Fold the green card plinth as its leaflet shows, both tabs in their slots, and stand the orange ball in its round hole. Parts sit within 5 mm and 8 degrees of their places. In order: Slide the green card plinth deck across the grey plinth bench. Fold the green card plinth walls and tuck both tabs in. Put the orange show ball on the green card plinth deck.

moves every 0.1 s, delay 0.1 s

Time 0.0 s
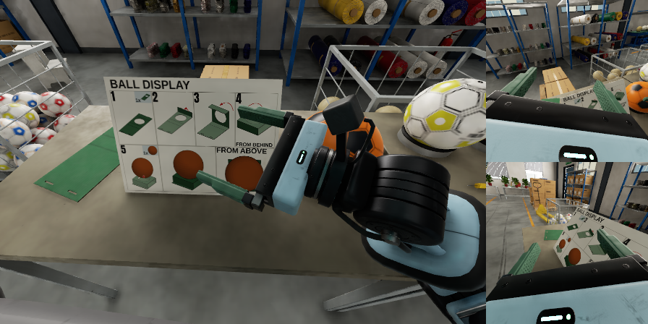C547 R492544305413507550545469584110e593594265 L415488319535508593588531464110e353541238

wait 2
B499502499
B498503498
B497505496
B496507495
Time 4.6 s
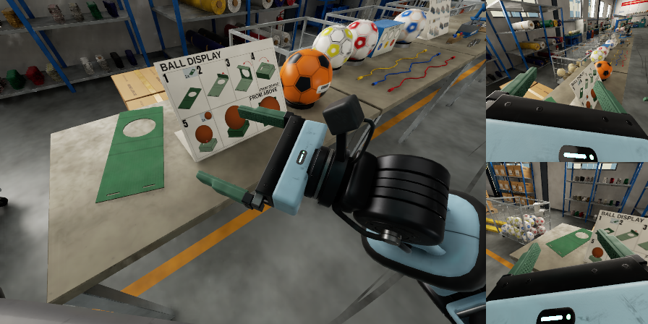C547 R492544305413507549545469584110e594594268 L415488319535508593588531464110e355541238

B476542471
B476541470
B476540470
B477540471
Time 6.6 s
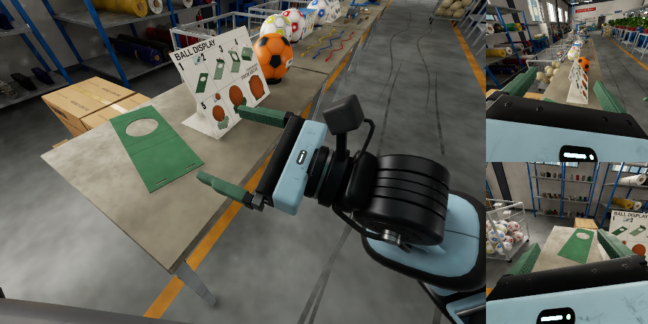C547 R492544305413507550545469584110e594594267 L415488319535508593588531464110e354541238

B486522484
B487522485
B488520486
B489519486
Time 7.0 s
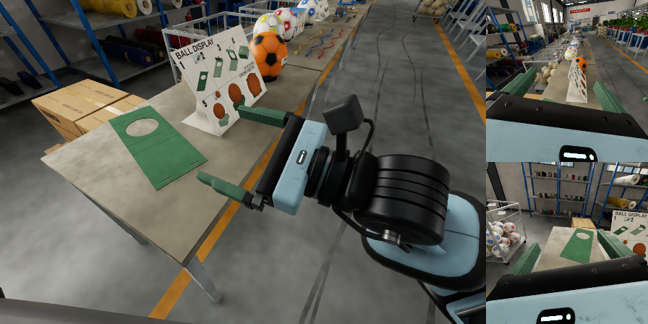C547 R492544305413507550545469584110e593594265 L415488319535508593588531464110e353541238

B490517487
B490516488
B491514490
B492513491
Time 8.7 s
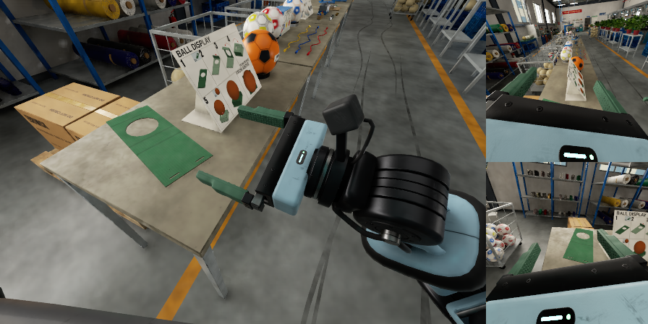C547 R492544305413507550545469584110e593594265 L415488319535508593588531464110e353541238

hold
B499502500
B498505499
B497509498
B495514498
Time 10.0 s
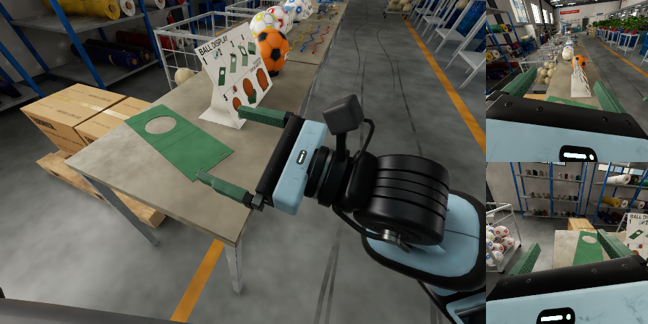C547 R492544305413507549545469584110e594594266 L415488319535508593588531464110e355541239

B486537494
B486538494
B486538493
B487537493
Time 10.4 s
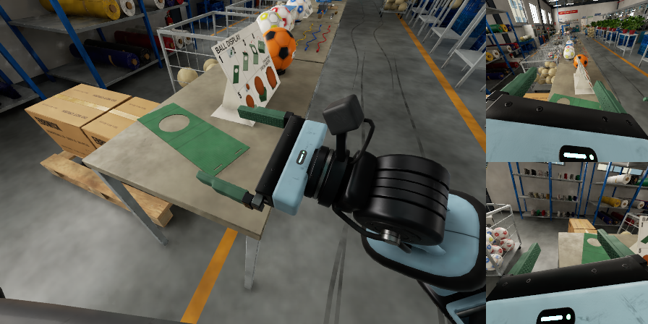C547 R492544305413507549545469584110e595594266 L415488319535508593588531464110e355541239

B487536494
B487535495
B488533495
B489529495
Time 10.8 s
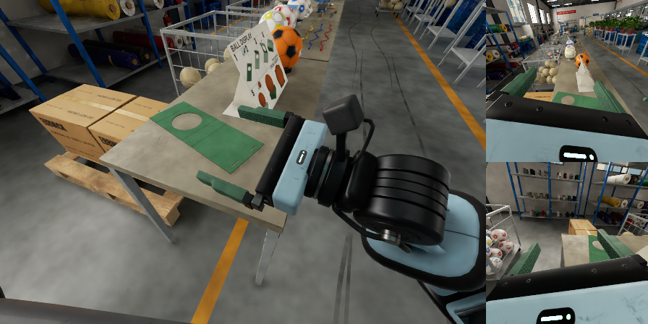C547 R492544305413507550545469584110e593594265 L415488319535508593588531464110e353541239

B490526495
B492523496
B493520497
B494515498
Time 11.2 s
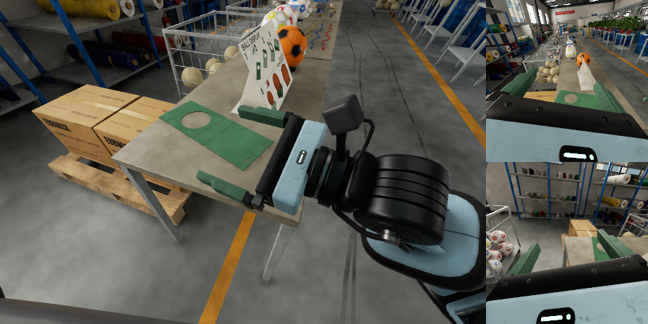C547 R492544305413507550545469584110e594594266 L415488319535508593588531464110e354541239

B496511498
B498507499
hold
hold
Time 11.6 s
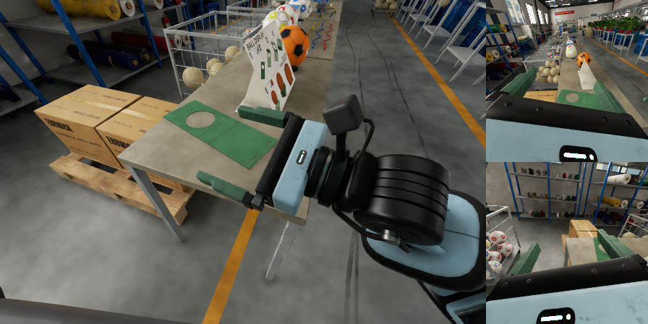C547 R492544305413507550545469584110e593594265 L415488319535508593588530464110e353541238

hold
hold
hold
hold
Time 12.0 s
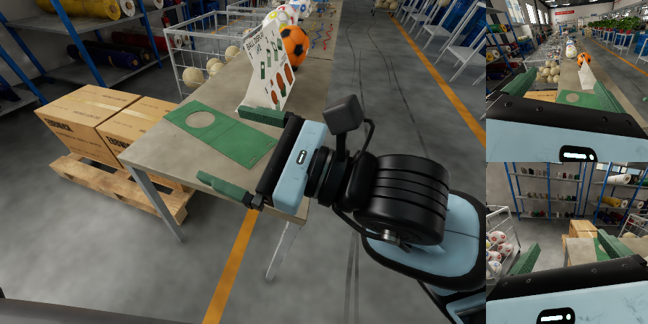C547 R492544305413507550545469584110e593594265 L415488319535508593588531464110e353541238

R500503500e493509498 L500504501
R500511501e483525495 L500511501e501512504
R500519501e479536494 L500519502499500500500e501521506
R500522501e480537494 L500523501e501525507
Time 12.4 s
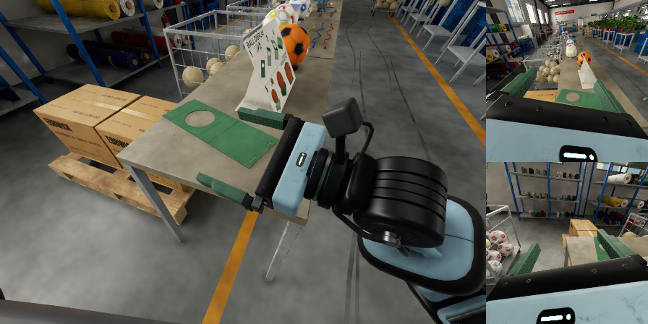C547 R492544304413507549545469584110e589596263 L415489319535508593588530464110e353541238

R500521500e483533496 L500521500e501526507
R500515500e485526500 L500515499501500500500e501520505
R500507499e488515500 L500506498e500511503
R500500499e493505500
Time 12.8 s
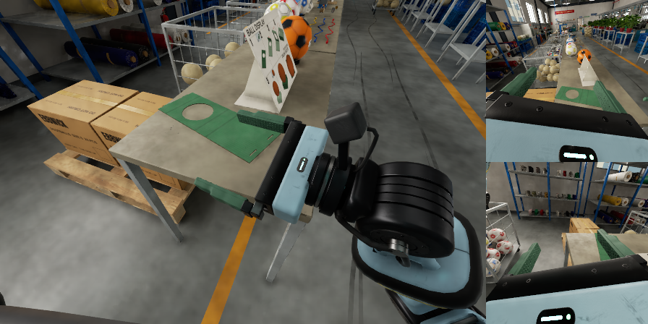C547 R492544302413507549545469584110e581603259 L415488316535508593588531464110e353543239

hold
hold
hold
R501504503499501499500 L503507507498505492500
R503506506498501498500 L506513515496510483500
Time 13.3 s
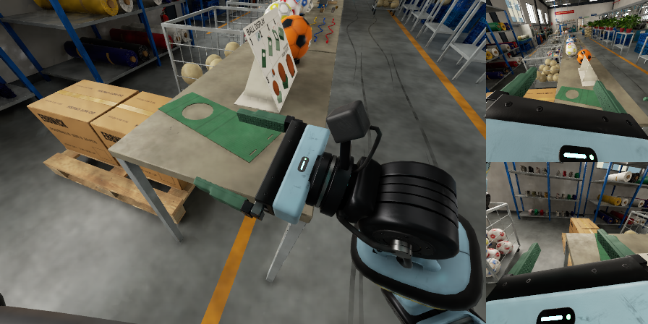C547 R492544302413507549545469584110e580603259 L415488316536507593588530463110e353545240

R504509510496501497500 L509518522494513476500
R505510512496501496500 L510519524493515472500
R505510511496502496500 L511520525494516470500
R505509511496502497500 L510519524494516469500
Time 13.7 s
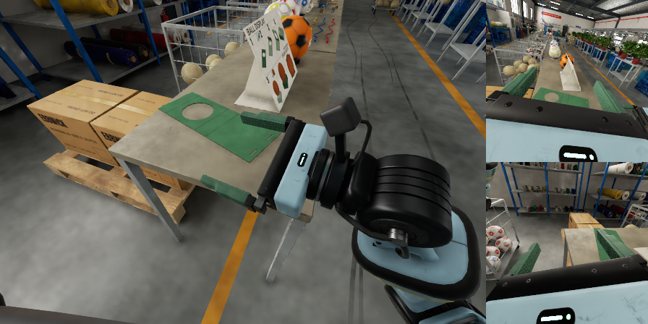C547 R494547306415514550545471584110e582602260 L419496326555499583583493445110e357560245

R505510512496502497500 L510519524494515468500
R506510511496502497500 L509518524495514468460
R506510511496502497500 L508518524495513468460
R505510511496502496460 L508519524494513468460e538547521
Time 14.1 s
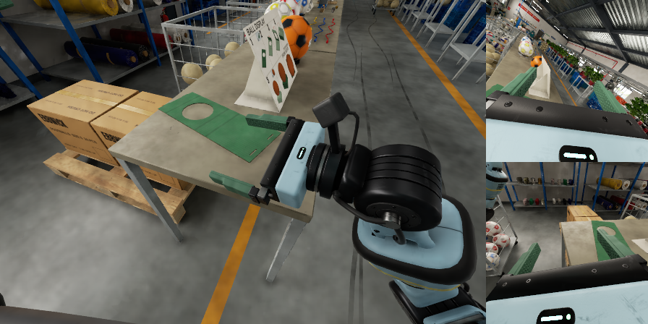C547 R496551310417520552546474585110e584601261 L423503335566479572560457433110e364574251

R505510512496502496460 L508519524493513469460
R505510512496502497460 L507518524493513468460
R506509511496502497460 L506518523492512468471
R506510511496502497460 L506519523492511468500
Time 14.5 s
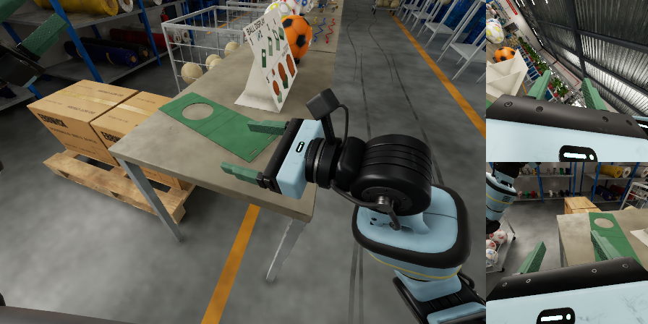C547 R498556315420528553548477585073e585599262 L426512346561451562513429431045e386596260

R505510511496502497460 L505519523491510468500
R505510511496503497460 L505520524490511468500
R505509511496503497463 L505520524489511468500
R505510511496503497500 L504519524489511469500
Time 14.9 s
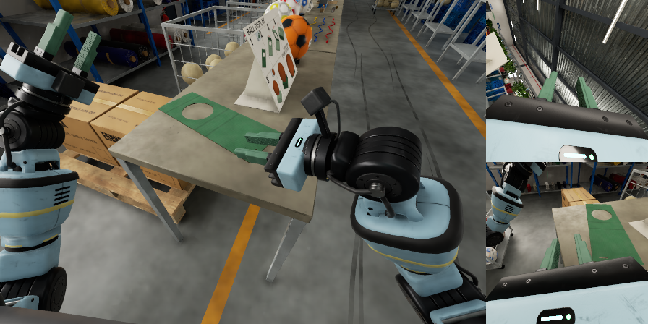C547 R500559320423534553550480584022e586598263 L428520355546436562473424442038e402605263

R505510511496502498500 L505521524488511469500
R505510511496502498500 L505522524488510469500
R505509511497503497500 L505522524487510470500
R505510511496503497500 L505522524486511470500
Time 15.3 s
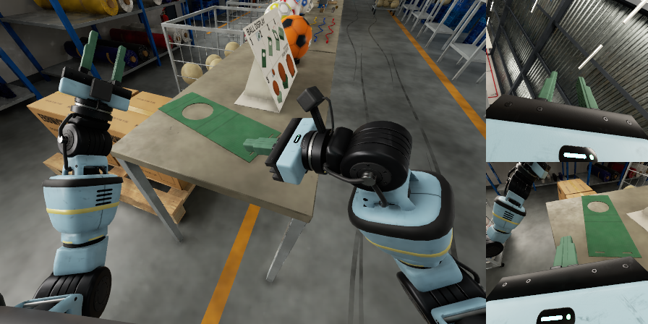C547 R503564325426541554552483584000e586597264 L431530367522431569427441464038e422610265

R504510511496503497500 L505522523486511469500
R504509512496503497500 L505523523485510470500
R504509512496502498500 L506523523485510470500
R504510511496502498500 L506525523484510470500
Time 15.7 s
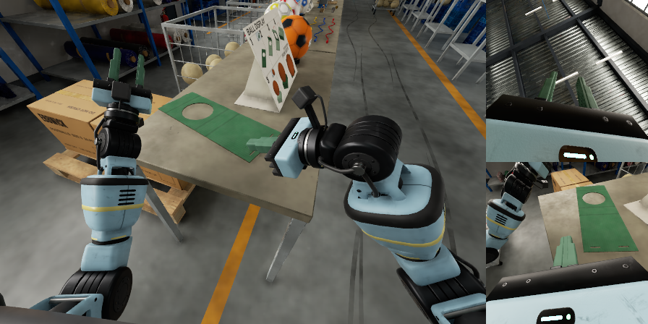C547 R505568330431547555555486582000e586595265 L433539377504442581404475487038e428610267

R505510511496503498500 L507525523484509471500e497495507
R505509511496503498500 L507525523483509471500e495493510
R504509511496503498500 L507525522482509471500
R503510511496503498500 L508525522482508471500
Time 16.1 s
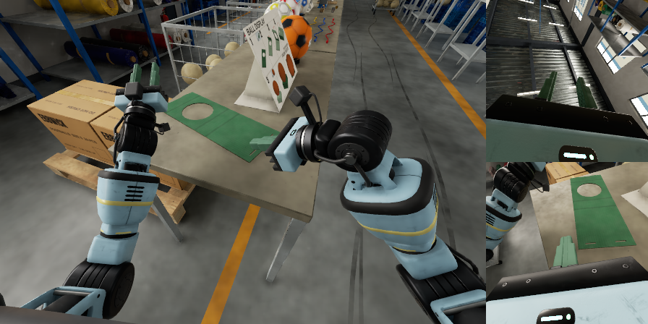C547 R507572335434552554558489581000e586594267 L436550386495463593402519502038e428608270

R503510512496503498500 L508525521481507471500
R504510512496503498500 L510526520480507471500
R504509511496503498500 L509526520480505472500
R503509511496503498500 L509525520479504473500
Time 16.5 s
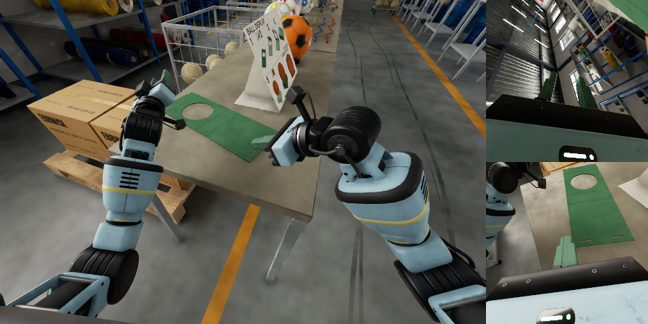C547 R508577340438557553561493579000e585593268 L440561395495494600419559500038e432603277

R503510511496504498500 L510525519478503473500
R503510511496504498500 L510525518477502473500e512479521
R503509511496503498500 L510526517476501474500
R503509512496503498500 L509525516475500475500
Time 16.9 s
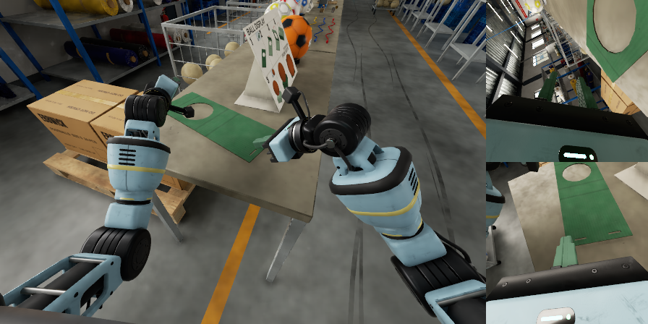C547 R509580344442562553565495576000e583592270 L443571403501523597444581481038e437597283

R502510512495503498500 L510525515474498477500
R502509511495503499500 L510524514474497479500
R502507509496503499500 L508519511478497483500
R502505506 L506513507484498488500
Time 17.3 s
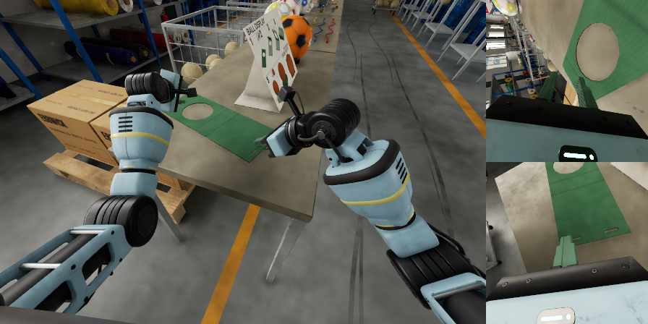C547 R511585349446567551568500573000e581590272 L448583410514558580478581445038e442579296

R500503503499501500500 L503507503491499494500
hold
R500500500
hold
